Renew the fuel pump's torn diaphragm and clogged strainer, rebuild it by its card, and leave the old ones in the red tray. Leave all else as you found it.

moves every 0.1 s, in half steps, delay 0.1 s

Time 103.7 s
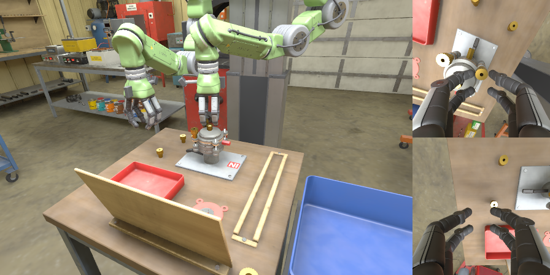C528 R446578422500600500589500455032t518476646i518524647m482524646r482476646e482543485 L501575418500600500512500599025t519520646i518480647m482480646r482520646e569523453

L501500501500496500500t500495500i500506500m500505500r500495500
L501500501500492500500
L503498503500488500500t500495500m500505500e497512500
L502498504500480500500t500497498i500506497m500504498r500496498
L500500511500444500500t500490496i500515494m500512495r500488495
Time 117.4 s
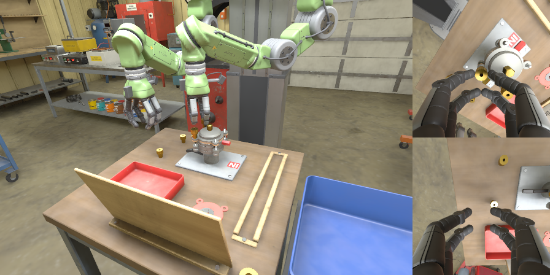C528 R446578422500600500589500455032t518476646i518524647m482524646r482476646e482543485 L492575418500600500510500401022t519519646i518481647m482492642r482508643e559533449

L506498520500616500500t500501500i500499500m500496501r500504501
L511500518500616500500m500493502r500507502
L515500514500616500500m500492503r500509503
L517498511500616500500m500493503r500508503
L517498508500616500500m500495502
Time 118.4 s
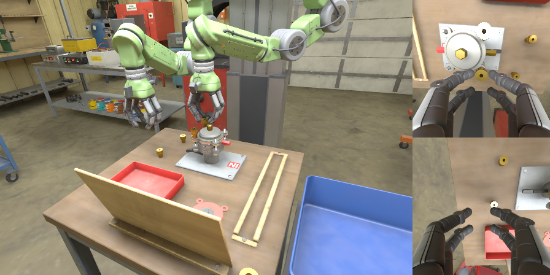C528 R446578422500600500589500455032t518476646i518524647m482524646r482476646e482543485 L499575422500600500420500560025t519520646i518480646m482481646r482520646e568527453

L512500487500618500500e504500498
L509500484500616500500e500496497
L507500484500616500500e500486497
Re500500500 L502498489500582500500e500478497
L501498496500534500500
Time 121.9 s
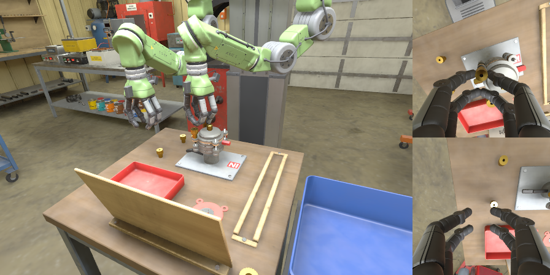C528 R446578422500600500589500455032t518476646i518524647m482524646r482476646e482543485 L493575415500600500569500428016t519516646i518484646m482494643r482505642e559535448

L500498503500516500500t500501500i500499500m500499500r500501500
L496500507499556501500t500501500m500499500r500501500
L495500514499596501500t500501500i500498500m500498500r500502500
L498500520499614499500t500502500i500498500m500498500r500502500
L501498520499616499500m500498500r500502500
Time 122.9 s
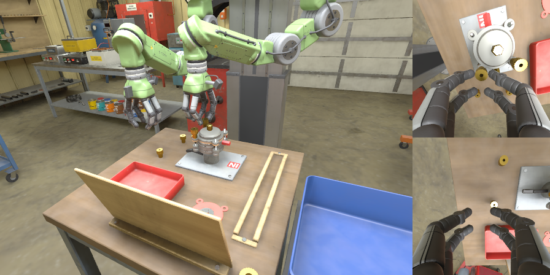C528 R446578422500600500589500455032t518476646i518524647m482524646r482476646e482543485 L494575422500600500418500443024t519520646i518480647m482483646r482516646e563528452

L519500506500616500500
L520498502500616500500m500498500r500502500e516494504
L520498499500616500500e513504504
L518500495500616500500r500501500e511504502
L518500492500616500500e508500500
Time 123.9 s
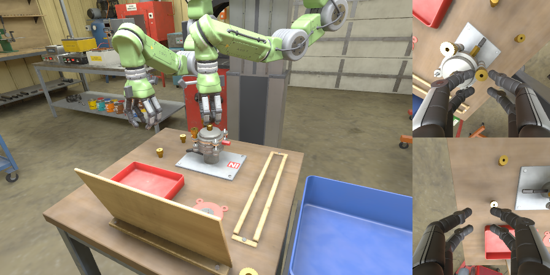C528 R446578422500600500589500455032t518476646i518524647m482524646r482476646e482543485 L501575419500600500491500600024t519520646i518480647m482480646r482520646e569527453

hold
hold
hold
L501500501500496500500t500495500i500505500m500505500r500495500
L501500501500492500500
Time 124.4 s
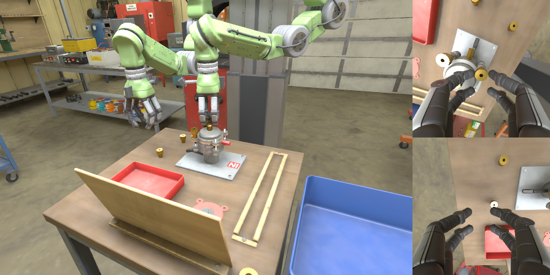C528 R446578422500600500589500455032t518476646i518524647m482524646r482476646e482543485 L501575418500600500511500599024t519520646i518480647m482480646r482520646e569524453

L501498501500488500500e499512499
L502498504500480500500t500497498i500505498m500504498r500496498
L500500511500444500500t500490496i500514494m500512495r500488495
L499498516500406500500t500484492i500523489m500520490r500480490
L495498517499388501500t500484493i500523489m500518491r500482491
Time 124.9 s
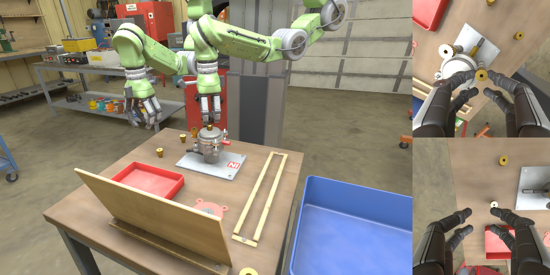C528 R446578422500600500589500455032t518476646i518524647m482524646r482476646e482543485 L500575420500600500468500595016t519516646i518484646m482494642r482506642e568527453

L491498516499384501500t500482493i500524489m500513494r500487494
L489498515501384501500t500483493
L488498510501386501500
L485498508500386500500
L483498503500384500500
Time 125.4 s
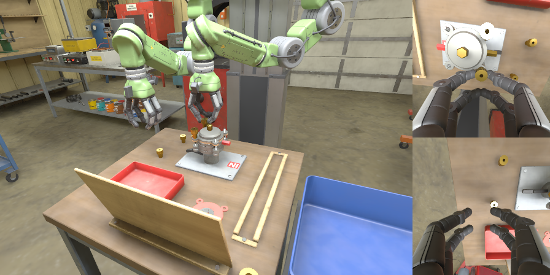C528 R446578422500600500589500455032t518476646i518524647m482524646r482476646e482543485 L497575422500600500403500526015t518515646i518484646m482494642r482505642e566532452

L484498499500384500500
L484498496500384500500e481506494
L487498493500384500500e484500493
L488498489500384500500e486500492
L491498486500384500500t500484493i500523490m500511495r500489495e488498492
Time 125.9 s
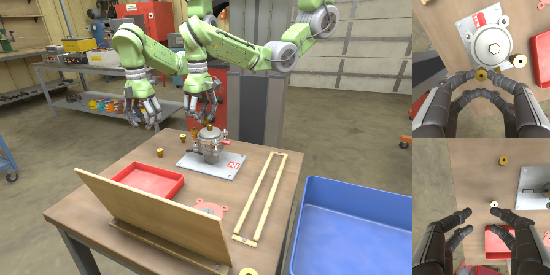C528 R446578422500600500589500455032t518476646i518524647m482524646r482476646e482543485 L493575421500600500433500426015t518515646i518484646m482494642r482505642e561535450

L495498485499384501500e490498493
L498498485499384501500e493500493
L502498486500386500500e496500493
L507498484500386500500t500485494i500522490m500510495r500490495e497500494
L508496486500392500500e500500494
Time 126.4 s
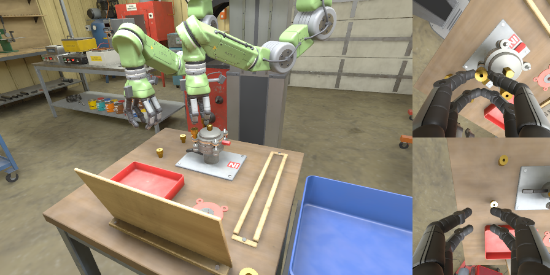C528 R446578422500600500589500455032t518476646i518524647m482524646r482476646e482543485 L492575416500600500544500410016t518515646i518484646m482494642r482505642e559535448

L507486493500432500500i500522491e500492497
L503472497500476500500t500485494i500521491
L503456491499494501500t500486494i500520491m500509496r500492496
L506448481500494500500t500489495i499517493m500506497r500494497
L517456456501488499500t500494498i500511496m500504499r500496499
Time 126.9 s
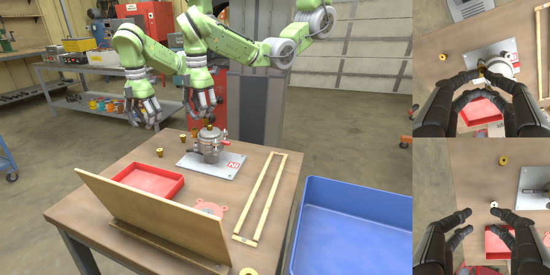C528 R446578422500600500589500455032t518476646i518524647m482524646r482476646e482543485 L493569414500600500570500429006t518511645i518489645m482494643r482506642e558532448

L522466427500480500500t500496499i500507498m500501500r500499500
L526480404500474500500t500498499i500504499m500499501r500501501
L530492391500470500500t500499499i500502499m500498501r500503501
L533504386500468500500i500501500m500497502r500503502
L533516388497468500500t500500501i500499500m500496501r500504501
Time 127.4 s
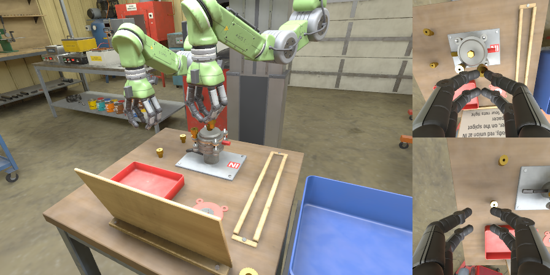C528 R446578422500600500589500455032t518476646i518524647m482524646r482476646e482543485 L500563390500600501584501446006t518512645i518490645m482492644r482508644e555526439

L531536400497472500500t500503502i500495502m500494503r500506503
L526558420497476500500m500495502r500505502
L517576447497484500500i500497501
L509586473497492500500
L505590491
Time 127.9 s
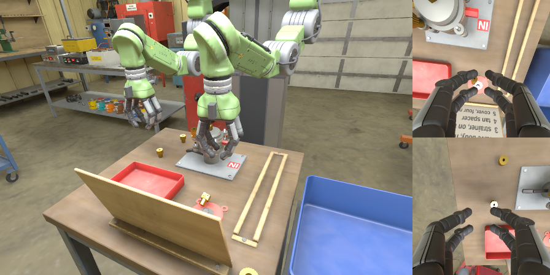C528 R446578422500600500589500455032t518476646i518524647m482524646r482476646e482543485 L506577368500600501594500466012t518514647i518486647m482486647r482514647e553532426

L501590501
L500584506499500501500
L500574506
L502552504
L500530503
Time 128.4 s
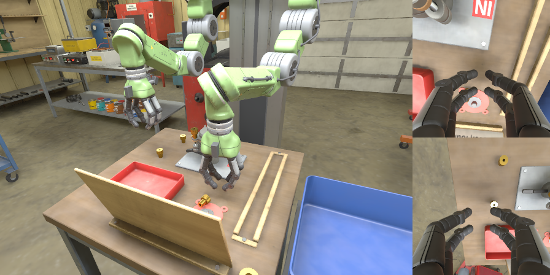C528 R446578422500600500589500455032t518476646i518524647m482524646r482476646e482543485 L507599367500600500594500467012t518514647i518486646m482486647r482514647e555540427

L500512503
hold
hold
hold
L501486501500506500500t500502500i500498500m500498500r500502500
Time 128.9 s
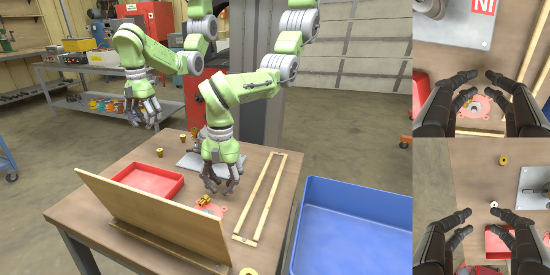C528 R446578422500600500589500455032t518476646i518524647m482524646r482476646e482543485 L506602368500600500594500466012t518514647i518486646m482486647r482514647e555542428

L499472501500512500500t500508500i500492500m500492500r500508500
L497452503500518500500t500510500i500490500m500490500r500510500
L497438503500524500500t500507500i500492500m500492500r500508500
L499432504500526500500
L499430504500526500500
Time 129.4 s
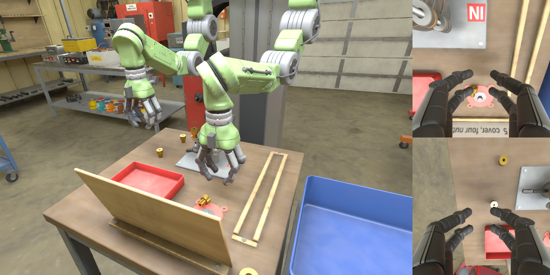C528 R446578422500600500589500455032t518476646i518524647m482524646r482476646e482543485 L506590368500600500588500452031t518524647i518477646m482477647r482523647e555539427

L499432504500526500500
L497434503501526499500
L497434503501526499500
L499438507500524500500
L495458523500516500500
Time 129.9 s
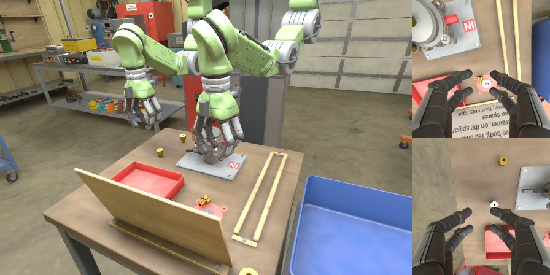C528 R446578422500600500589500455032t518476646i518524647m482524646r482476646e482543485 L505571369499600500572500430032t518524647i518476647m482476647r482524647e553530426

L490476540501508499500e501484520
L487492564501504499500
L483500580
L480504588
L482502590
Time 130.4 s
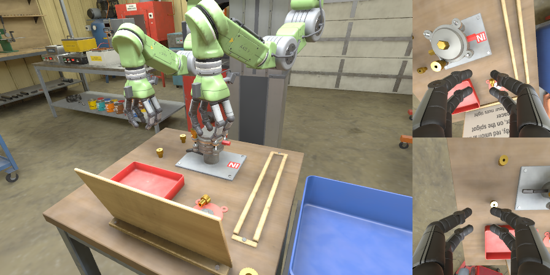C528 R446578422500600500589500455032t518476646i518524647m482524646r482476646e482543485 L501568384500600500569500428032t518524647i518476647m482476647r482524647e554529433

L482502590
L480502588
L480502586
L482502581
L488500563
